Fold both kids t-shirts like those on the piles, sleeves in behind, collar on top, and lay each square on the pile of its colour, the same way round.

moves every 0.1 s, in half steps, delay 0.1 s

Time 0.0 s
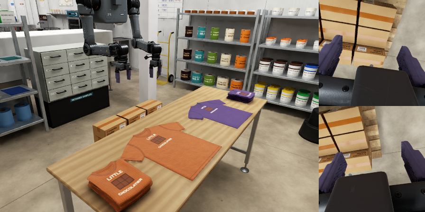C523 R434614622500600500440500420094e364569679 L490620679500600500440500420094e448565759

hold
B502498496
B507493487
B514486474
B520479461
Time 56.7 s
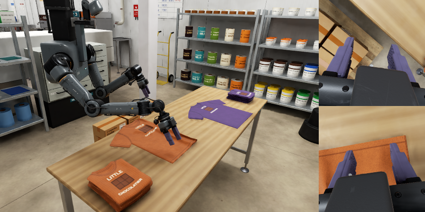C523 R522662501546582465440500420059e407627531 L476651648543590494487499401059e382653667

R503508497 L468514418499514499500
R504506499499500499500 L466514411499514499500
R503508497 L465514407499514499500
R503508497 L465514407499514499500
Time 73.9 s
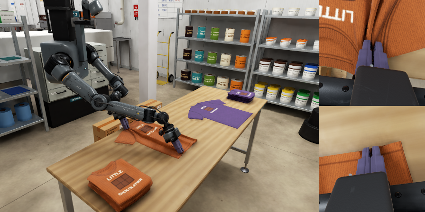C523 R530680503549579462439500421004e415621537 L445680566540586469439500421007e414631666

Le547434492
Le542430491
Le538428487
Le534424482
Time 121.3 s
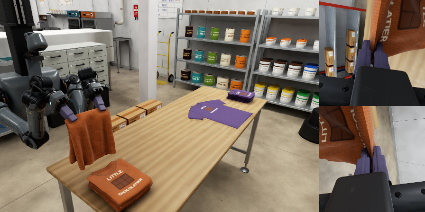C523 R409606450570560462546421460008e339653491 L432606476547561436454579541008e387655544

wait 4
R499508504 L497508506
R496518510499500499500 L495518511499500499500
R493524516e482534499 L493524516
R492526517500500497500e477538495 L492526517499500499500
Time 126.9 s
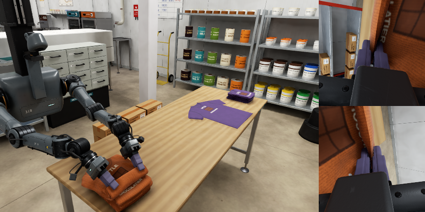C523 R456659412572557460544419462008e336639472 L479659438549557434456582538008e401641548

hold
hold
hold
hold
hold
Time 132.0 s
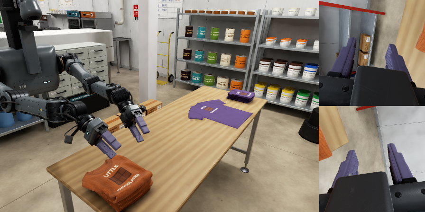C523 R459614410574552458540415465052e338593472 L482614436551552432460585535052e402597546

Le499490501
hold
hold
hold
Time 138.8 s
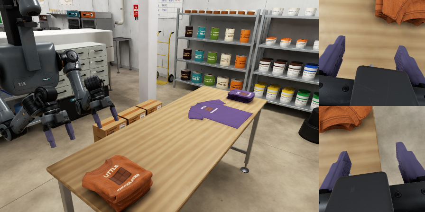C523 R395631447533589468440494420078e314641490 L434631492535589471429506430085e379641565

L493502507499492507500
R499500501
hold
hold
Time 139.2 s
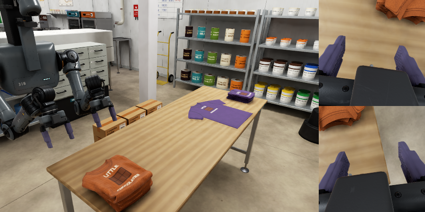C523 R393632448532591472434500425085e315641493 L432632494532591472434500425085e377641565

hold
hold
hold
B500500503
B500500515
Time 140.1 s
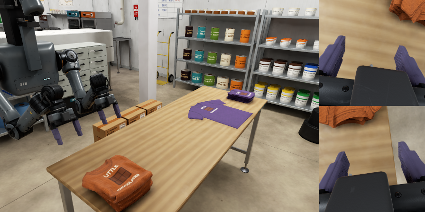C523 R403632457534591475441500419085e321641495 L439632505534591475441500419085e377641572

B500500565
B500500560
B500500551
B500500539
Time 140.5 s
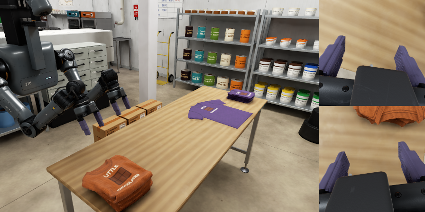C523 R423632480538591482458500409085e336641500 L449632534538591482458500409085e376641587

B500500523
hold
hold
R505502480497502497496 L496504490503508494497 B500500500
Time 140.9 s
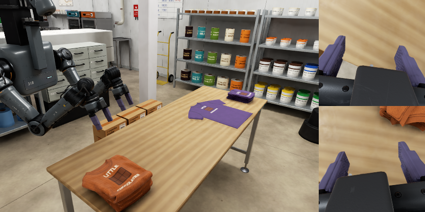C523 R430632490539591485466500406085e341641504 L451632547540591485466500406085e374641593

R511504463497506494491 L493508487505514489494
R513504452497506492500 L490512485507516487500
R516504446496506493487 L488512480508518486491
R516506440496506493500 L488514478508518486500
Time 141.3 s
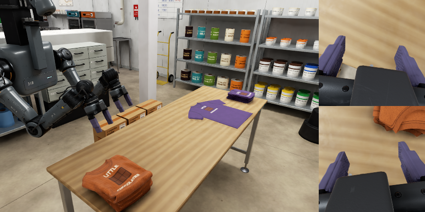C523 R432633483542589482463499407085e340641499 L449633544544588485458506409085e373643595

R519504437497506492494 L490514479507516487497
R520506433497506492500 L487516479507516487500
R519506429496506493496 L487516476507518487496
R519506426496508493500 L485516475507518487500
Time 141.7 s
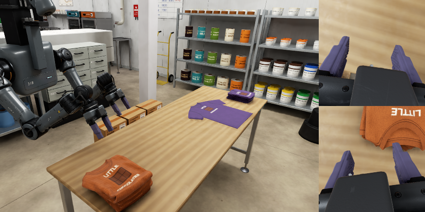C523 R436634469546586478458499409067e340640492 L447637539552584484448516416073e372645601

R521506426496508493495 L485516475507516487497
R521506426496506493500 L487516473507516487500
R520506425496506493495 L487514473507518487497
R520506425496506493500 L487514473507518487500
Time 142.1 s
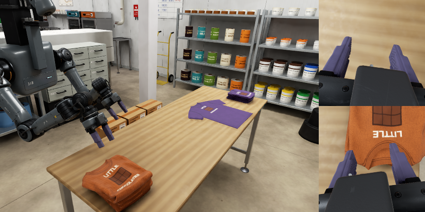C523 R441635452549583472453498412058e340638484 L443640533558579481439527425066e373646607

R521506426497506492496 L485514472507516487497
R521508429497506492500 L485516472507516487500
R522506432496506493495 L488516472507518487500
R519508435496506493500 L487514471508520486500
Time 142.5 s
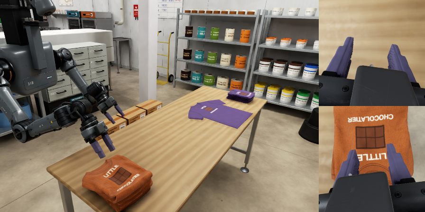C523 R445637435552579468449499414049e340634476 L440644527563574478434537435060e378644612

R520506439496506493496 L487514468510520484495
R517508445496506493500 L488514466508522483500
R518506450497506492495 L488514463508522483500
R516508457497506492500 L488516461510522484500
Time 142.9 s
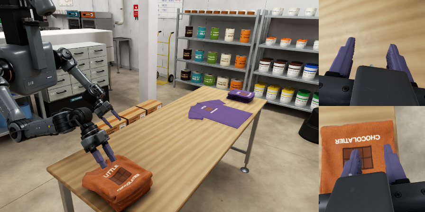C523 R450639421554575463445498417040e340629470 L437647520569567472430550449055e387638618

R515506462496508493495 L489516456508522486496
R514508471496508493500 L489516456508522486500
R512508481496506493500 L491516455510522484497
R510508487 L489516453510522484500
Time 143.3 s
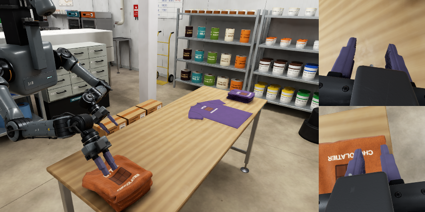C523 R453641413556571458440500420030e341626466 L435651510571561465430562465051e397627618

R510508490499500499500 L489514453508522483500
R508506491499500499500 L491514452508522483500
R508508494499500499497 L491516452510522484496
R507510493 L491516452510522484500
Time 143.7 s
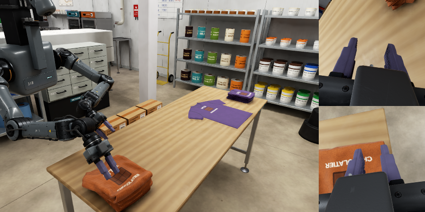C523 R455642410557569456439499421030e341625465 L433654500573554457435573481048e405615612

R507510493500500497495 L491514452510522484500e512452456
R508510494 L492514453510522484500e508456455
R507510496 L494514455508522483495
R504508496 L494514458508522483500
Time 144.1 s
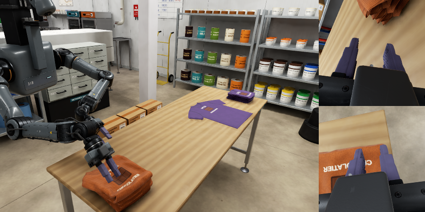C523 R457645409558568456439500421025e342624465 L431657489571548449443582497044e407605602

R504510496 L494512458510522484500
R506510494499500499500 L494512461510522484500
R506508494499500499497 L494510463510522484495
R504508496 L495508465510522484500
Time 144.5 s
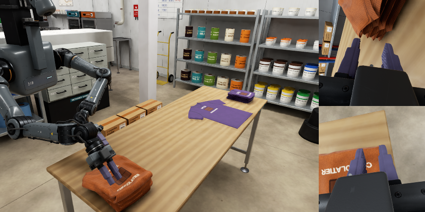C523 R458647408558568455439500421025e343623465 L430661480568542440455589512039e406598593

R504506499499500499500 L495510468508520483500
R503506497 L495510473508520483500
R503506497 L494508477510520484500
L497504486507512490500
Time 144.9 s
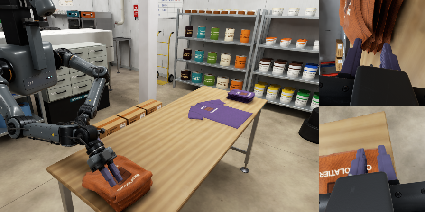C523 R459648407559567455439500421022e343623465 L428663473563538432470592524034e404594587

L500500497503504497497
L500500500500502500497
R500502500 L500500500500500500497
L500500500500500500497
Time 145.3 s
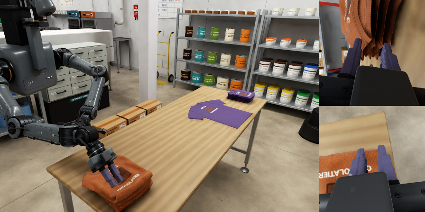C523 R459648407559567455439500421022e343622465 L428663471560537430476593529034e404593585

hold
hold
hold
L506502491
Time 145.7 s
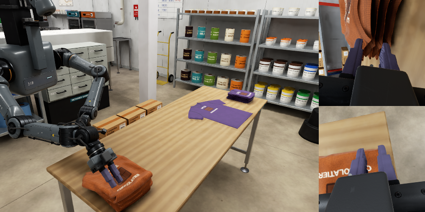C523 R459649407559567455439500421022e344622465 L428663471560538430476593529031e404593585

L514504483
L519506477
L524508476499498501500
L524508476e483508475
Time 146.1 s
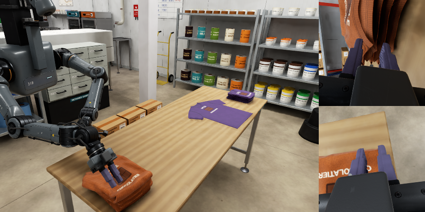C523 R459649407559567455439500421022e344622465 L432664467561537430476593528031e402595583

L519506477
L515504481
L511504489
hold
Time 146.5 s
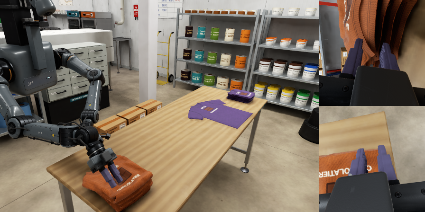C523 R459649407559567455439500421022e344622465 L436666462561537430475593528031e398597578

hold
L500500500500500500492
hold
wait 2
L500500500500500500493
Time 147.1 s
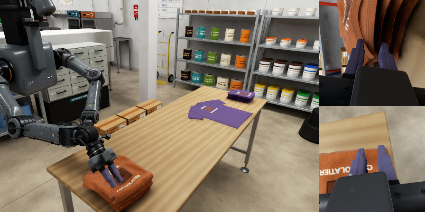C523 R459649407559567455439500421022e344622465 L436666462561537430475593528023e398597577

hold
L500498500500500500493
hold
hold
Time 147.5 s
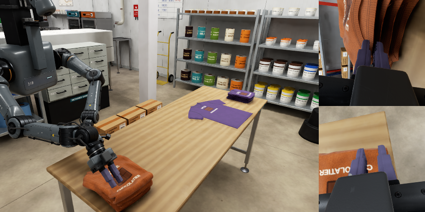C523 R459649407559567455439500421022e344622465 L436666462561537430475593528008e398597577

L500500500500500500495
hold
hold
hold
hold
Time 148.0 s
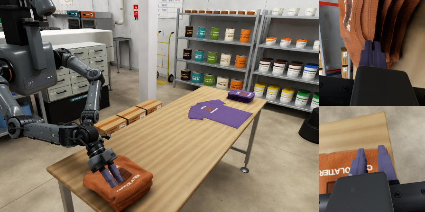C523 R459649407559567455439500421022e344622465 L436665462561537430475593528002e398597577

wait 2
R500502500 L500496503
R501506499 L500494503
R503510497 L500492503
R503510497 L500492503
R504510496 L501496504
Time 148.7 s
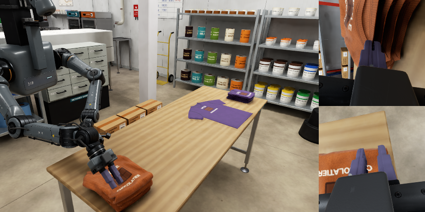C523 R460650406559567455439500421022e344622465 L436664462561537430475593528002e399596578

R504512496 L503500506
R503510497 L506500506
R503512497 L506500506
R504510499 L504500507
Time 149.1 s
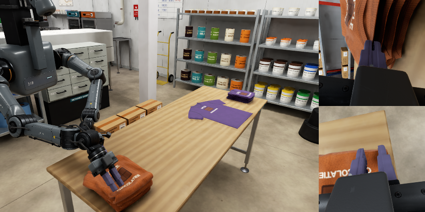C523 R460652405559567455439500421022e345621465 L436664463561537430475593528002e400596579

R504510499 L506500508
R504510496 L506500508
R504510496 L504500507
R503510497 L504500507
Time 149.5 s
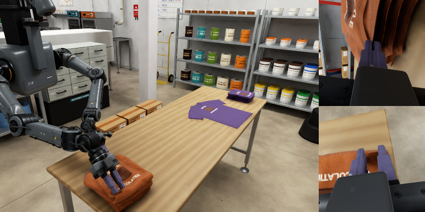C523 R461655405559567455439500421022e346620465 L438664465561537430475593528002e401595580

R504512499 L504500507
R504512499
R504510499 L503500503
R504510496
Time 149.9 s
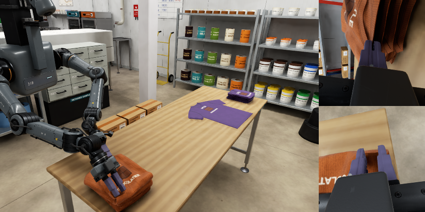C523 R462657404559567455439500421022e347618466 L438664466561537430475593528002e401595581

R504510496
R504510499 L500502500
R504510499
R503508497
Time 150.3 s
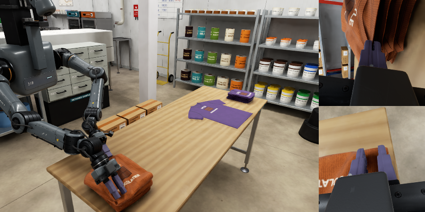C523 R463660403559567455439500421022e349616466 L439664466561537430475593528002e401595582

R503506497
R503506497
R501506499
hold
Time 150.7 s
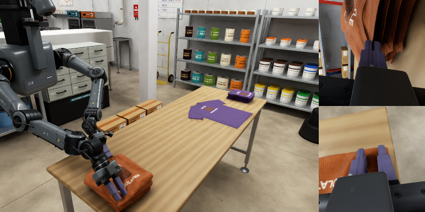C523 R464661403559567455439500421022e350615466 L439664466561537430475593528002e401595581

R500502500
hold
hold
R499492501 L500500500500500500510
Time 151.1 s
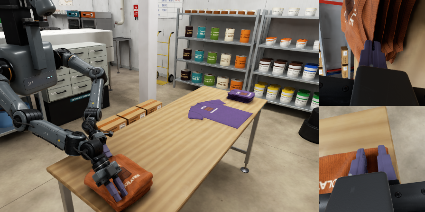C523 R464662403559567455439500421022e350614466 L439664466561537430475593528002e401595581

R499482501501500501503 L500498500500500500515
R496478501 L499498501
R497474503501500501505 L500496503500500500520
R497474503 L497496503
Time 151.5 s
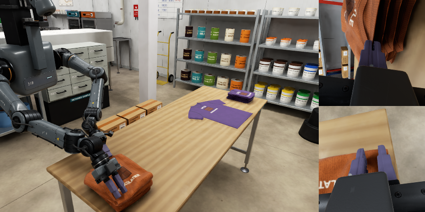C523 R463658403558568455439500421022e349615466 L439664466561537430475593528006e401595582

R497470503501500501503 L493496504500500500512
R496470501 L490496507
R494470503 L489494511500500500503
R494472506501500501500 L483492517
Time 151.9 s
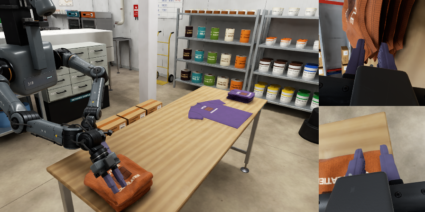C523 R463651404558569456439500421028e348616465 L437663468561537430475593528028e402594583

R493472507501500501508 L481492523500500500504
R490472510501500504500 L479492524
R483472514503500506506 L481490526500500500503e513482518
R478470523506500506500e487512496 L483490523e510482515
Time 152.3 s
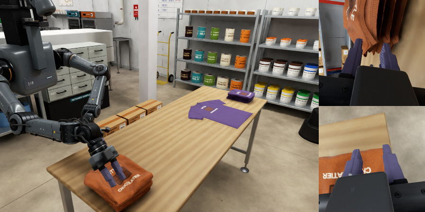C523 R460645406556571457439500421042e347617465 L433661473561538430475593528035e405592587

R471468530504500507506 L489490520499498501503
R465468533504500507500 L493490516497492509500
R464472540506500506506 L496490516495486517504
R462474542504500504500 L500490517493482521500
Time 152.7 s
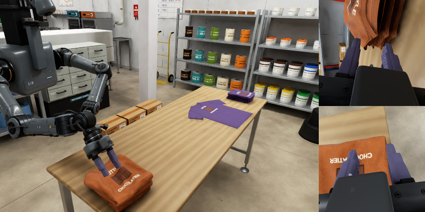C523 R454637413553575459439500421054e344621465 L430658477562539432470592525042e407590591

R463476544503500506506 L500488517493482521503
R465482542504500507500 L502488518493482521500
R468490539506500506500 L503488520492482523503
R472496534504500504500 L506486520492480523500
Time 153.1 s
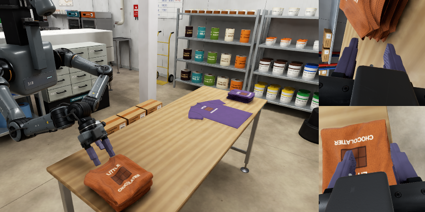C523 R445633422550578462439500421060e341628469 L431656481564547438451586515048e409595597

R475498534503502506505 L507486521493480521504
R475498532 L507484521492482520500
R476498533503502503500 L509484522492482520503
R475500534504502504500 L509486522493482521500e493528513
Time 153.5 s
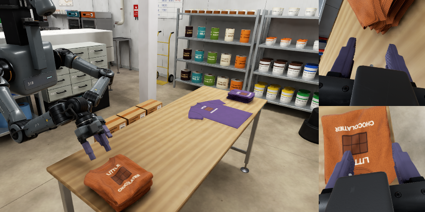C523 R440632430547580463438500421065e339632473 L432652486564554445437577502055e408602602

R475498534503502503505 L509486522493482521503
R476498533503502503500 L509484522493482521500
R476500533503502503500 L509486522493482521504
R476500533503502503500 L512486522493480521500
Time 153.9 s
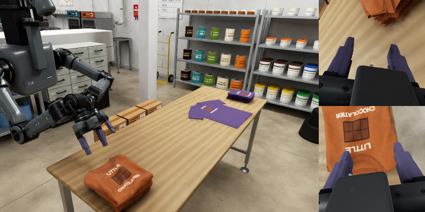C523 R434631437545582464437500422070e337636476 L434649492561562450425565488062e406609605

R478500534501502504505 L512484522493480521503
R479498533501502504500 L512484522493482518500
R479500533503502503500 L512486522493482518503
R479500533503502503500 L510486524493482521500
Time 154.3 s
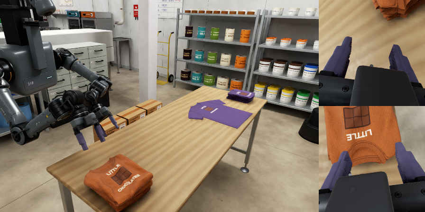C523 R429631445542583465436500423075e335639479 L437646497558568456419552474068e402616605

R479500530503502503505 L512486522493482521504
R481500529503500503500 L513486521493480521500
R482500530501500504500 L510486521493480521503e488504475
R482500527501502504500 L509488520493482521500e495496479
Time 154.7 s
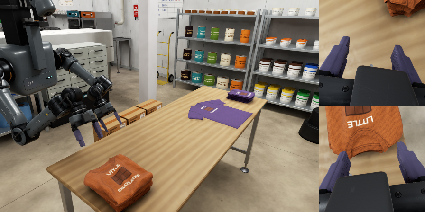C523 R425631452540585466435500424080e334641482 L439642502552575460416535459075e398621600

R483498526503504503505 L510486515492484520503e517468491
R485500524503502503500 L509488514493482521500e554418519
R488498524503502503500 L512490520495480520504e557406527
R486500523503502503500 L512490522495482520500e537430522
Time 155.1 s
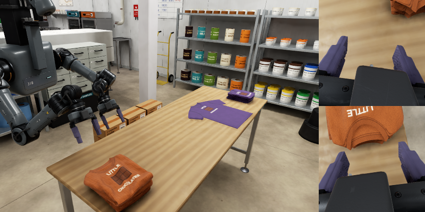C523 R421631458538586467434500425085e333643484 L441639505545581462418520446082e403612599

R485500521503502503505 L506492517495482523503e524448515
R485502519501502504500 L504492513493482524500e519454510
R490500516503502503500 L504492510493482521500e514464511
R494498509503500503500 L504494507496488513500e507480507
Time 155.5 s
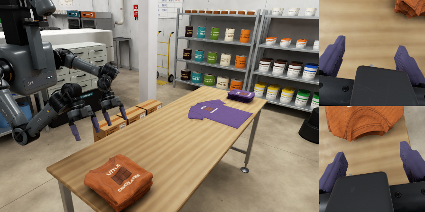C523 R418631462535588467433499426090e332644485 L443638509536586463425503434085e409599603

R497500503
hold
hold
hold
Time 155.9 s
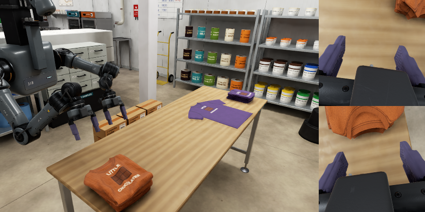C523 R417631463535588468433500426090e332644486 L443637510534587464427500431085e410596604

hold
B500501500
B501505500
B503511500
B505517500
